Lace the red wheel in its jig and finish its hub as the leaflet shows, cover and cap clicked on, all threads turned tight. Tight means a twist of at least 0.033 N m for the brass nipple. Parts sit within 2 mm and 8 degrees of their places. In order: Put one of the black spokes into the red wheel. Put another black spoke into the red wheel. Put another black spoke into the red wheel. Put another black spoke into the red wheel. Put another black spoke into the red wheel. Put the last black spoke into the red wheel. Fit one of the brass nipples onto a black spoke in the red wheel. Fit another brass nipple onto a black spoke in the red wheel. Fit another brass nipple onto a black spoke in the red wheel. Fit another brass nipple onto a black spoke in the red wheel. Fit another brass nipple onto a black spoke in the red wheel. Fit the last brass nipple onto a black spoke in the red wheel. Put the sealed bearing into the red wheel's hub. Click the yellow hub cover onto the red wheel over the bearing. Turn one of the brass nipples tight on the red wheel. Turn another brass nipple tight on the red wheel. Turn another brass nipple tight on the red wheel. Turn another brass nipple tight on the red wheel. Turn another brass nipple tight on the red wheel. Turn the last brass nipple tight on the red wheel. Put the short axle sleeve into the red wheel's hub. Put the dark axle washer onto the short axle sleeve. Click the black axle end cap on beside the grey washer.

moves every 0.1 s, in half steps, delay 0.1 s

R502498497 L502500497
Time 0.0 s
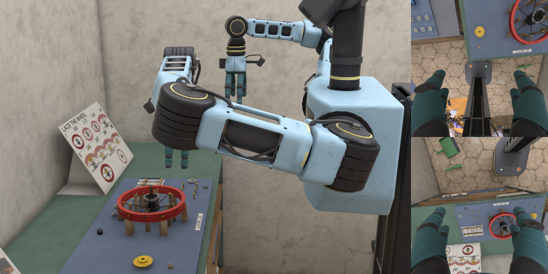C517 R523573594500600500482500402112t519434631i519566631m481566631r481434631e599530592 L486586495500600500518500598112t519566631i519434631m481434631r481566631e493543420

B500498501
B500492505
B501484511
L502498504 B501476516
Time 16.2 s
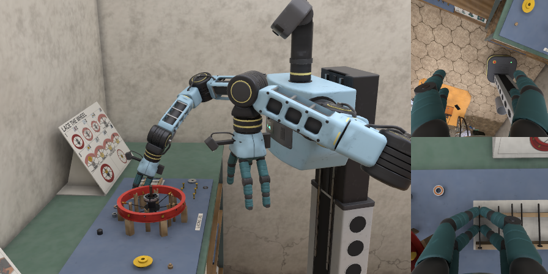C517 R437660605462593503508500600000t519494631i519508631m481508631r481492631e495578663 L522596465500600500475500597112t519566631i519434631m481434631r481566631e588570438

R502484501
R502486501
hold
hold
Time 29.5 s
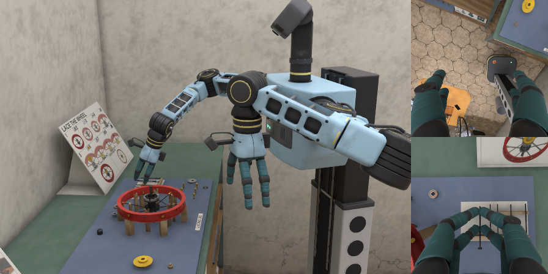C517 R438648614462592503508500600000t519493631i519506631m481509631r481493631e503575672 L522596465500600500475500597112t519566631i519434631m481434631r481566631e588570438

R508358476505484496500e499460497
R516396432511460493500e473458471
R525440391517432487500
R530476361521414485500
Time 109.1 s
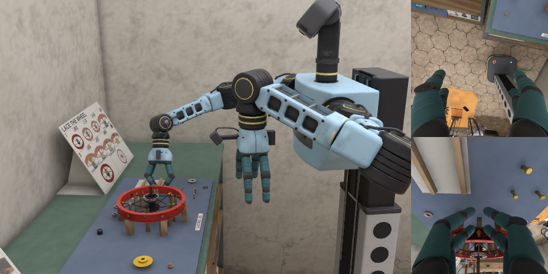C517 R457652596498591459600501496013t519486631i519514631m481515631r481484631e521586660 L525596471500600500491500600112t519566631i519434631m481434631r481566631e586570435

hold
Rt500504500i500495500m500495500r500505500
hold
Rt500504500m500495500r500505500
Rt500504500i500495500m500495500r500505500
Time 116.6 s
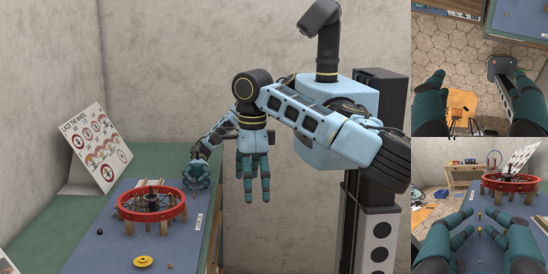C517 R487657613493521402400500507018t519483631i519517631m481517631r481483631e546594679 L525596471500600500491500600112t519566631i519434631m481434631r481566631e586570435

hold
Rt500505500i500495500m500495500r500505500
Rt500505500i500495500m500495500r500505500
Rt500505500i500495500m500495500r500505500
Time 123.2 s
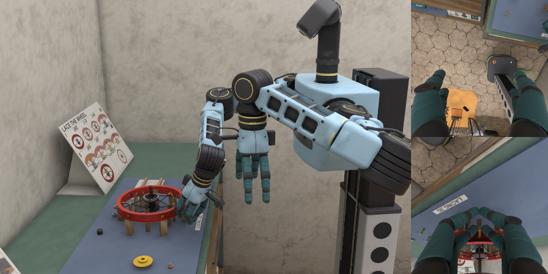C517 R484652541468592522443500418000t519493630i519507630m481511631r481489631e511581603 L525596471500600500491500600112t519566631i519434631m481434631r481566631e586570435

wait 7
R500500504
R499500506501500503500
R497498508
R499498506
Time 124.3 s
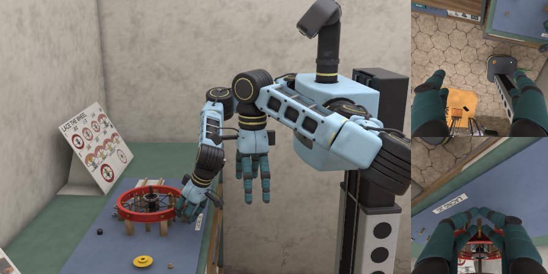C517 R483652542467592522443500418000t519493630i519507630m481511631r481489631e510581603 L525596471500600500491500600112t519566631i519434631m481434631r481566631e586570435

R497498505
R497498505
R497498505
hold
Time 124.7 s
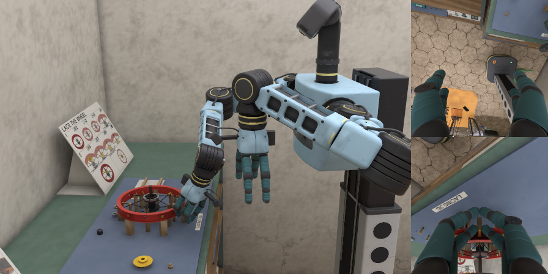C517 R483652542467592523443500418000t519493630i519507630m481511631r481489631e510581603 L525596471500600500491500600112t519566631i519434631m481434631r481566631e586570435

R500498504
hold
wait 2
R500496504
R496496507498500499500
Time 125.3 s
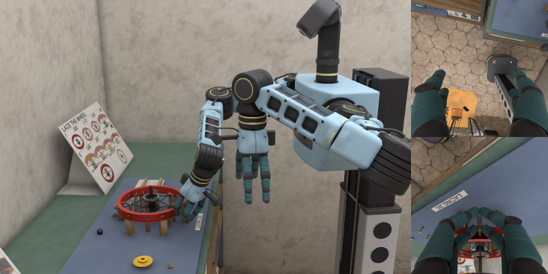C517 R482652543467592523443500418000t519493630i519507630m481511631r481489631e510580604 L525596471500600500491500600112t519566631i519434631m481434631r481566631e586570435

R492494509
R492496509
R493496507
R497498505
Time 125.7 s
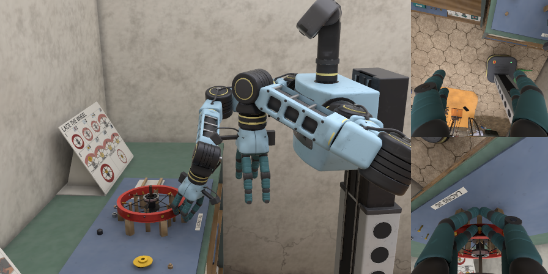C517 R481651544467592522443499418000t519493630i519507630m481511631r481489631e510580605 L525596471500600500491500600112t519566631i519434631m481434631r481566631e586570435

Rt500499500i500501500m500498499r500502499
R500498504t500495501i500505501m500501500r500499500
Rt500493501i500507501m500503500r500497500
Rm500503500r500497500
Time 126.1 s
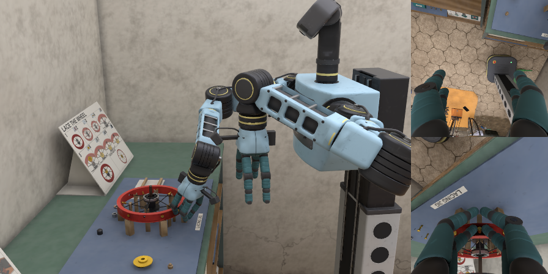C517 R481651544467592522443499418004t519490631i519510631m481512631r481488631e510580605 L525596471500600500491500600112t519566631i519434631m481434631r481566631e586570435

Rt500497500m500503500r500497500
Rm500503500r500497500
Rm500503500
hold
R506500499m500502500
R510502495m500502500
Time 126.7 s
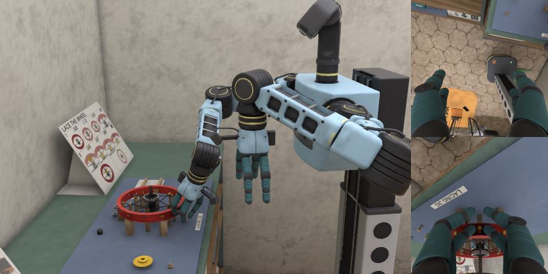C517 R480651544467592522443499418013t519486631i519514631m481515631r481485631e510580605 L525596471500600500491500600112t519566631i519434631m481434631r481566631e586570435

R516504493
R517504492m500499500r500501500
R513502494
R509500496
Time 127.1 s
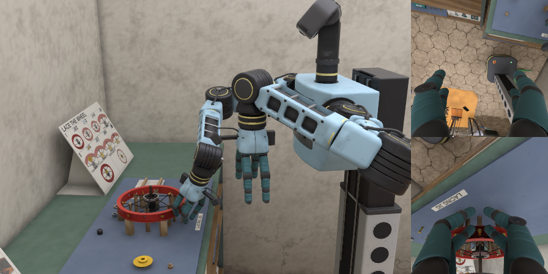C517 R483652543467592522443499418013t519486631i519514631m481516631r481485631e510580604 L525596471500600500491500600112t519566631i519434631m481434631r481566631e586570435

hold
R503500502
hold
hold
hold
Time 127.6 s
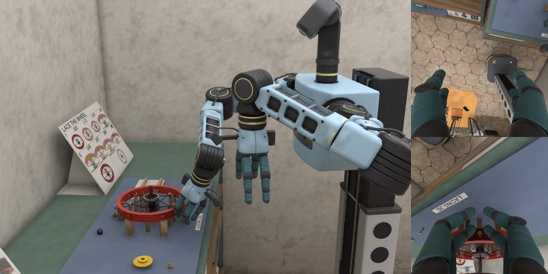C517 R483652542467592522443499418013t519486631i519514631m481515631r481485631e510581604 L525596471500600500491500600112t519566631i519434631m481434631r481566631e586570435

Rt500505500i500494500m500495500r500505500
hold
Rt500505500i500494500r500505500
Rt500505500i500494500m500495500r500505500
Rt500505500i500495500m500495500r500505500
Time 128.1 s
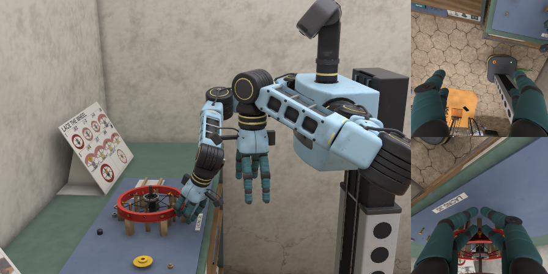C517 R483652542467592522443499418000t519491631i519508632m481510631r481491631e510581604 L525596471500600500491500600112t519566631i519434631m481434631r481566631e586570435

R500500504t500504500m500495500r500505500
R496500507t500502499i500497498m500499499r500502499
R493500507t500505498i500492497m500495498r500506498
R492498509m500494498
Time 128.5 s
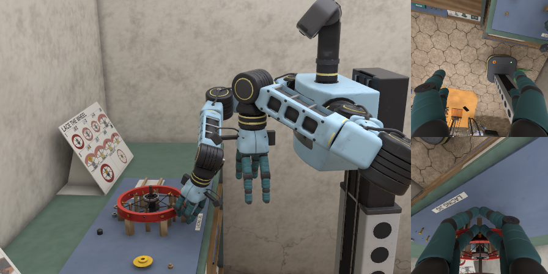C517 R483652543467592522443499418000t519494632i519507632m481508631r481493631e510581604 L525596471500600500491500600112t519566631i519434631m481434631r481566631e586570435

R493498507i500492497r500506498
R495496508m500495498
R497498505
R497498505t500504498i500493497
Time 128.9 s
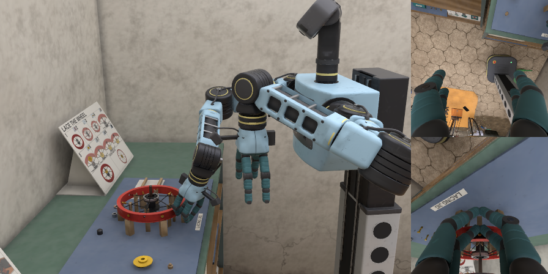C517 R481652544467592522443499418000t519494631i519506632m481507631r481494631e510580605 L525596471500600500491500600112t519566631i519434631m481434631r481566631e586570435

hold
R501498503i500494497
R504498500t500503498
R509500496r500505497
R513500494t500500499i500498498m500499498r500501498
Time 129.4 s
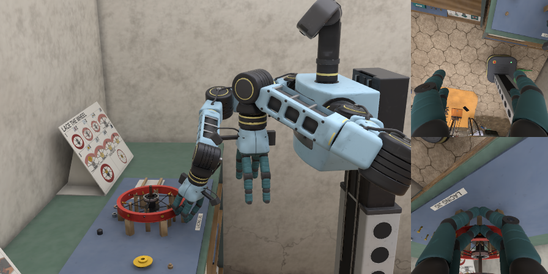C517 R481652544467592522443499418000t519494631i519506632m481507631r481494631e510580605 L525596471500600500491500600112t519566631i519434631m481434631r481566631e586570435

R516502493t500494499i500505499m500504499r500495499
R512500496t500491500i500510500m500508500r500491500
R508500498
hold
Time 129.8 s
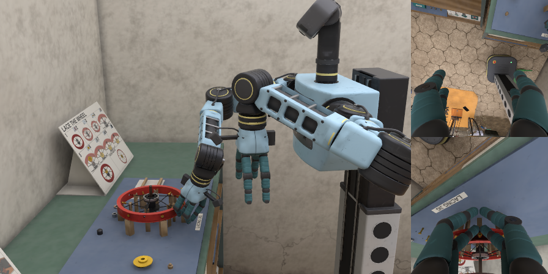C517 R483652542467592522443499418005t519489630i519509631m481510630r481491630e510581604 L525596471500600500491500600112t519566631i519434631m481434631r481566631e586570435

hold
Ri500501500
hold
Rt500501500i500499500
hold
R503484502
R506458501
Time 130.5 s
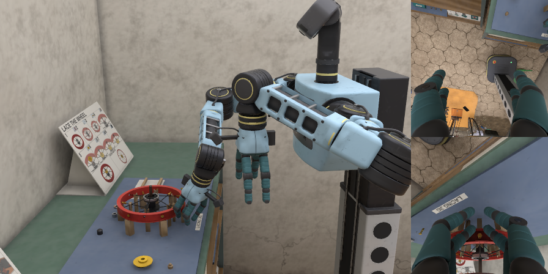C517 R483652542467592522443499418014t519485631i519515631m481515631r481485631e510581603 L525596471500600500491500600112t519566631i519434631m481434631r481566631e586570435

R505430503498510496500
R503410511495528492500
R498416522490556489500t500498500i500502500m500502500r500498500
R494442532485582486500
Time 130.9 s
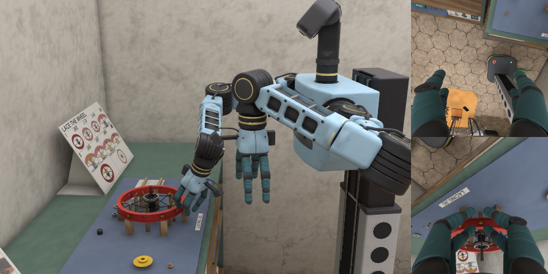C517 R484640543472593523436499423014t519485631i519515631m481515631r481485631e510575606 L525596471500600500491500600112t519566631i519434631m481434631r481566631e586570435

R492472540481602486500
R490490546481612486500t500499500
R492496547484616488500
R492498547488618485500
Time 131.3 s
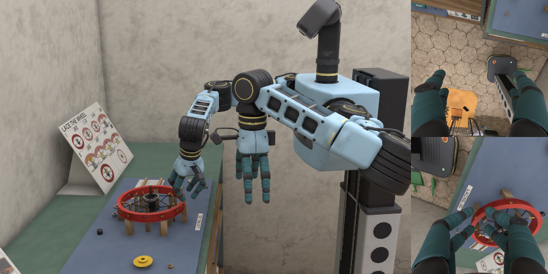C517 R483635548491597523407499464017t519483631i519517631m481517631r481483631e509576609 L525596471500600500491500600112t519566631i519434631m481434631r481566631e586570435

R492500547492618486500
R492500547496618483500
R492500547501616484500
R495500546504616482500
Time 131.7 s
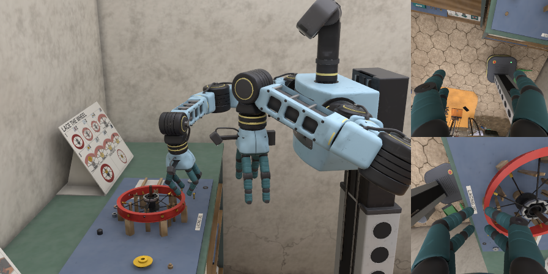C517 R482635556513598516406508533018t519483631i519517631m481517631r481483631e508579616 L525596471500600500491500600112t519566631i519434631m481434631r481566631e586570435

R494500548510616480500
R495500546513616475500
R492500547517614473500
R493500545518612471500
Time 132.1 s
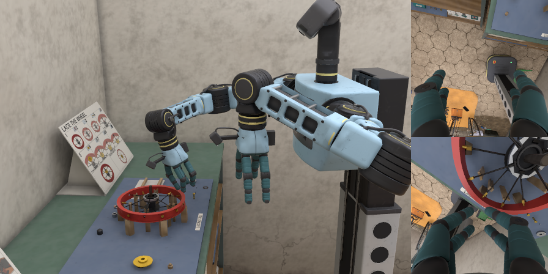C517 R481635563532595503451514586018t519483631i519517631m481517631r481483631e508582624 L525596471500600500491500600112t519566631i519434631m481434631r481566631e586570435

R495500546522612469500
R495500546523610467500
R495500546526610462500
R495500546528608459500
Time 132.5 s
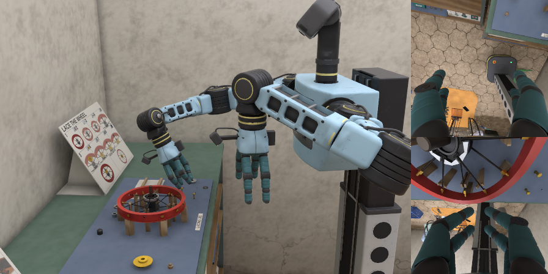C517 R480635570546588487518505598018t519483631i519517631m481517631r481483631e509584631 L525596471500600500491500600112t519566631i519434631m481434631r481566631e586570435

R495500546530606455500
R495502546531604453500
R497500547531602451500
R497502547531600446500
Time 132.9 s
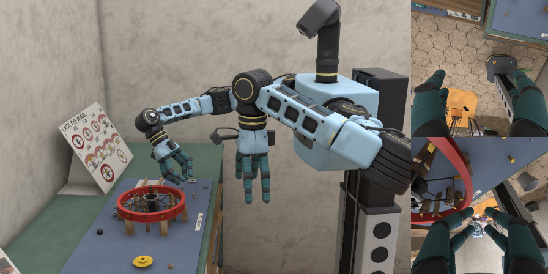C517 R479635578554577466575474561018t519483631i519517631m481517631r481483631e513587642 L525596471500600500491500600112t519566631i519434631m481434631r481566631e586570435

R497500547531598442500
R497502547531596439500
R498502546531594435500
R496500545531592432500
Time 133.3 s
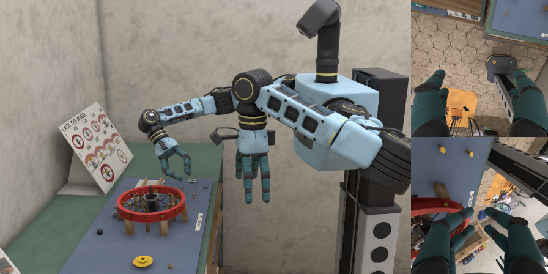C517 R478635586553567448580440505018t519483631i519517631m481517631r481483631e517589651 L525596471500600500491500600112t519566631i519434631m481434631r481566631e586570435

R498500546530590429500
R498500546526588427500
R499502544526586424500
R499502544522586422500
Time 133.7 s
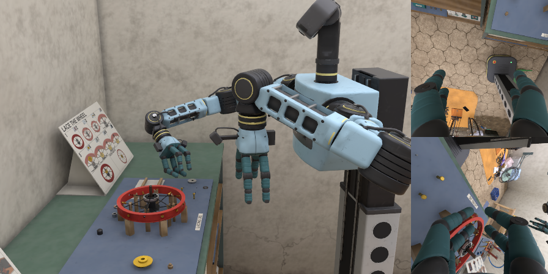C517 R477635592547557433545419463018t519483631i519517631m481517631r481483631e521590658 L525596471500600500491500600112t519566631i519434631m481434631r481566631e586570435

R499500544520584418500
R499500544518582415500
R499500544514578412500
R499502544510578412500
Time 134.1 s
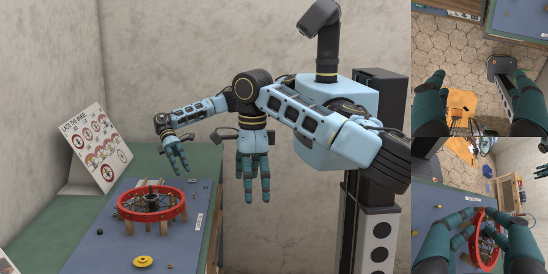C517 R476635600532546417471421446018t519483631i519517631m481517631r481483631e530590669 L525596471500600500491500600112t519566631i519434631m481434631r481566631e586570435

R499502544505576412500
R499500544504576411500
R500502542496572408500
R500506542487568407500
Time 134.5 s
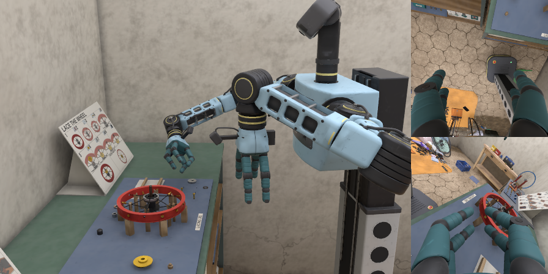C517 R475635607513537408416454470018t519483631i519517631m481517631r481483631e539589676 L525596471500600500491500600112t519566631i519434631m481434631r481566631e586570435

R501526536479556421500
R501550529478544441500
R500566519483528463500
R502566508490516482500
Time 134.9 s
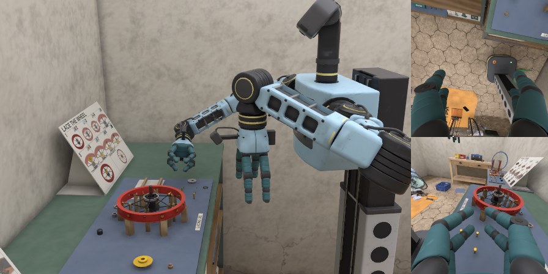C517 R474639613497525403400492501018t519483631i519517631m481517631r481483631e543590678 L525596471500600500491500600112t519566631i519434631m481434631r481566631e586570435

R501556503
R503546499498502499500
R503534499
R503520499
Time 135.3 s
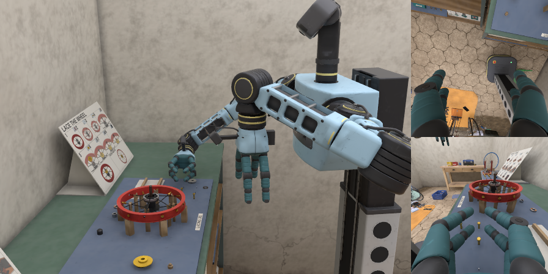C517 R474649614493520402400500508018t519483631i519517631m481517631r481483631e542596676 L525596471500600500491500600112t519566631i519434631m481434631r481566631e586570435

hold
hold
hold
hold
hold
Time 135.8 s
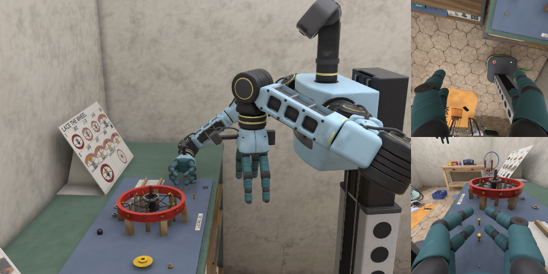C517 R474652614493520402400500508018t519483631i519517631m481517631r481483631e541597675 L525596471500600500491500600112t519566631i519434631m481434631r481566631e586570435

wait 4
R503506499
R503514499
R503518499
R503520499
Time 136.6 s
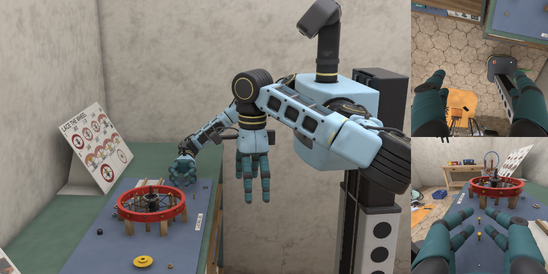C517 R474654614493520402400500507018t519483631i519517631m481517631r481483631e541598674 L525596471500600500491500600112t519566631i519434631m481434631r481566631e586570435

R503516499
R503512499502500501500
hold
hold
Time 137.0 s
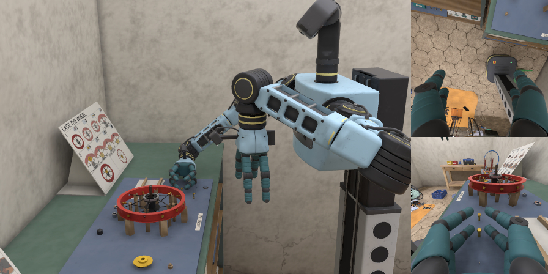C517 R474656614493521402400500507018t519483631i519517631m481517631r481483631e540599673 L525596471500600500491500600112t519566631i519434631m481434631r481566631e586570435

hold
R502500501t500505500i500494500m500495500r500505500
hold
Ri500494500r500505500
Rt500505500i500494500m500495500r500505500
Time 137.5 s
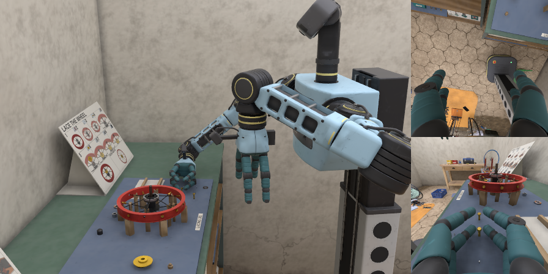C517 R474657614493521403400500507009t519487631i519512631m481513631r481487631e540600673 L525596471500600500491500600112t519566631i519434631m481434631r481566631e586570435

Rt500505500i500494500m500495500r500505500
Rt500505500i500494500m500495500r500502500
Rt500505500m500501500r500500499
Rt500501499i500497498m500496498r500504498
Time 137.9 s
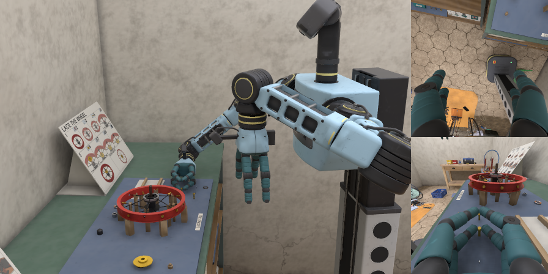C517 R474657614493521403400500507000t519492631i519507632m481511632r481488632e540600673 L525596471500600500491500600112t519566631i519434631m481434631r481566631e586570435

hold
Rt500500499
Ri500498499
hold
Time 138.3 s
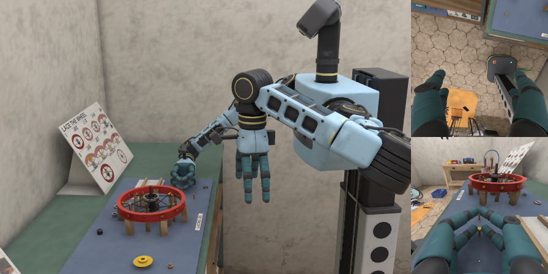C517 R474657614493521403400500507000t519492631i519506631m481511631r481489631e540600673 L525596471500600500491500600112t519566631i519434631m481434631r481566631e586570435

hold
R503486499
R503470499
R502448501
R502430501
R502400501
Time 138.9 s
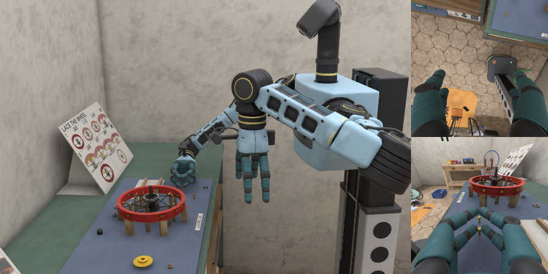C517 R474651614492521403400500508000t519492631i519506631m481511631r481489631e542596676 L525596471500600500491500600112t519566631i519434631m481434631r481566631e586570435

R503376499
R503362499r500504499
R503364499
R503386499
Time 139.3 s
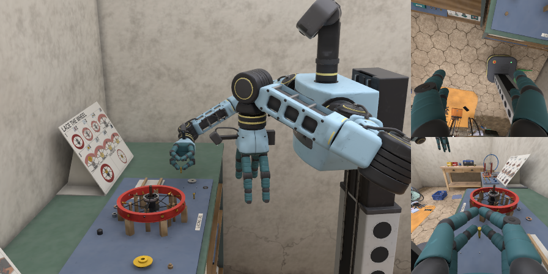C517 R474634614492522403400500508000t519492631i519506631m481511631r481489631e546588681 L525596471500600500491500600112t519566631i519434631m481434631r481566631e586570435

R503414499
R503450499
R502476501
hold
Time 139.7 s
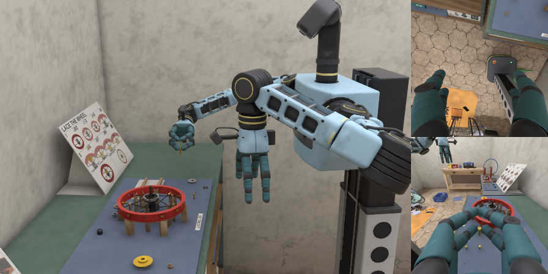C517 R474618614492522403400500508000t519492631i519506631m481511631r481489631e550583684 L525596471500600500491500600112t519566631i519434631m481434631r481566631e586570435

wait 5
R503500499
hold
hold
B501501503
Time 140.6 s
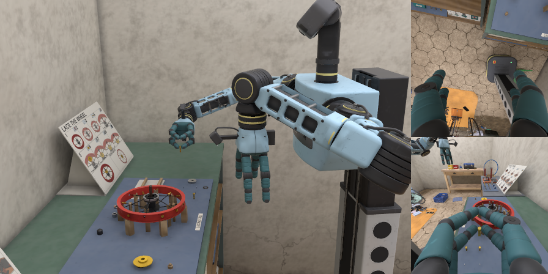C517 R474617614493521403400500507000t519492631i519506631m481511631r481489631e550583684 L525596471500600500491500600112t519566631i519434631m481434631r481566631e586570435

B505503513
B511507528
B517511543
B521514556
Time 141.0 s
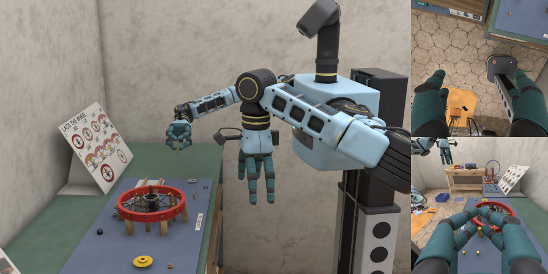C517 R471617608497521402400500503000t519492631i519506631m481511631r481489631e543583680 L528596468500600500486500599112t519566631i519434631m481434631r481566631e589570433

B524517565
B526518569
B526518570
B525518568
